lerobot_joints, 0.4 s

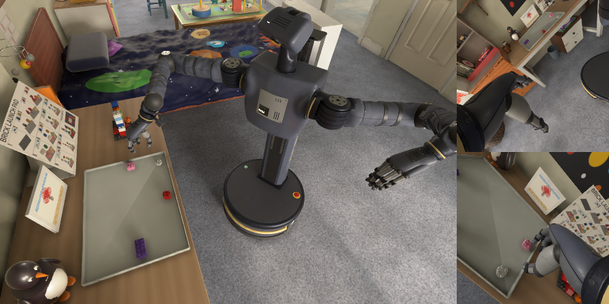R joints 79 78 -80 117 54 -73 66, 513 -390 121, 0 0 -100, 93 -37 0, 31, tips 15 15 124, 15 79 125, 6 44 74, -10 40 66, -22 39 60. L joints 92 126 -61 116 132 -92 -44, 222 470 285, 0 0 -100, -71 70 0, 96, tips 15 12 123, 21 -106 124, 4 -106 125, -13 -107 122, -28 -104 102. Torso joints 548. Base. Camera 889 329 902, -55 -38 -74, -59 81 2
{"right_j1.pos": 79.2, "right_j2.pos": 78.1, "right_j3.pos": -80.3, "right_j4.pos": 117.2, "right_j5.pos": 54.4, "right_j6.pos": -73.0, "right_j7.pos": 65.6, "right_grip.pos": 32, "right_thumb_x.pos": 14.7, "right_thumb_y.pos": 15.1, "right_thumb_z.pos": 124.1, "right_index_x.pos": 14.7, "right_index_y.pos": 78.6, "right_index_z.pos": 125.4, "right_middle_x.pos": 5.9, "right_middle_y.pos": 43.8, "right_middle_z.pos": 73.7, "right_ring_x.pos": -9.7, "right_ring_y.pos": 40.1, "right_ring_z.pos": 65.7, "right_little_x.pos": -21.7, "right_little_y.pos": 39.1, "right_little_z.pos": 59.8, "left_j1.pos": 92.0, "left_j2.pos": 126.1, "left_j3.pos": -61.3, "left_j4.pos": 116.1, "left_j5.pos": 131.7, "left_j6.pos": -92.1, "left_j7.pos": -44.2, "left_grip.pos": 100, "left_thumb_x.pos": 15.1, "left_thumb_y.pos": 12.0, "left_thumb_z.pos": 123.1, "left_index_x.pos": 21.1, "left_index_y.pos": -105.7, "left_index_z.pos": 124.2, "left_middle_x.pos": 4.0, "left_middle_y.pos": -106.2, "left_middle_z.pos": 125.3, "left_ring_x.pos": -12.5, "left_ring_y.pos": -106.9, "left_ring_z.pos": 121.6, "left_little_x.pos": -28.1, "left_little_y.pos": -104.4, "left_little_z.pos": 102.2, "t1.pos": 548.5, "forward.pos": 0.0, "left.pos": 0.0, "turn_left.pos": 0.0}

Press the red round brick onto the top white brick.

{"right_j1.pos": 79.7, "right_j2.pos": 61.9, "right_j3.pos": -82.7, "right_j4.pos": 114.8, "right_j5.pos": 49.5, "right_j6.pos": -79.2, "right_j7.pos": 74.6, "right_grip.pos": 33, "right_thumb_x.pos": 14.8, "right_thumb_y.pos": 14.6, "right_thumb_z.pos": 124.0, "right_index_x.pos": 14.7, "right_index_y.pos": 78.7, "right_index_z.pos": 125.4, "right_middle_x.pos": 5.8, "right_middle_y.pos": 44.0, "right_middle_z.pos": 73.6, "right_ring_x.pos": -9.8, "right_ring_y.pos": 40.4, "right_ring_z.pos": 65.2, "right_little_x.pos": -21.5, "right_little_y.pos": 39.1, "right_little_z.pos": 59.9, "left_j1.pos": 91.9, "left_j2.pos": 126.0, "left_j3.pos": -61.0, "left_j4.pos": 116.0, "left_j5.pos": 131.8, "left_j6.pos": -92.3, "left_j7.pos": -44.1, "left_grip.pos": 100, "left_thumb_x.pos": 15.1, "left_thumb_y.pos": 12.0, "left_thumb_z.pos": 123.1, "left_index_x.pos": 21.1, "left_index_y.pos": -105.7, "left_index_z.pos": 124.2, "left_middle_x.pos": 4.0, "left_middle_y.pos": -106.2, "left_middle_z.pos": 125.3, "left_ring_x.pos": -12.5, "left_ring_y.pos": -106.9, "left_ring_z.pos": 121.6, "left_little_x.pos": -28.1, "left_little_y.pos": -104.4, "left_little_z.pos": 102.2, "t1.pos": 546.9, "forward.pos": -0.1, "left.pos": 0.0, "turn_left.pos": 0.0}
